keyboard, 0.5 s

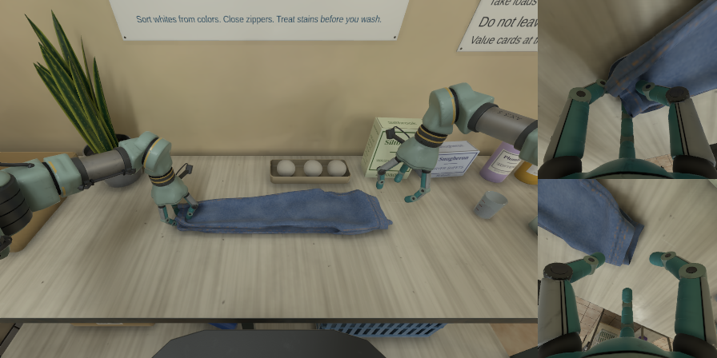R 348 462 479, -14 99 0, 99 14 -3, 71, tips 0 -44 146, 38 22 147, -38 22 147. L -264 570 463, 4 100 0, 99 -4 10, 26, tips 0 22 147, 19 -12 147, -15 -10 147. Base. Head 0 42. Camera 1447, 0 67 74, 100 0 0

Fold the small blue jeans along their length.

L> d5 w1 x26 thumb 0 -2 0 index -6 3 -1 middle 6 4 1
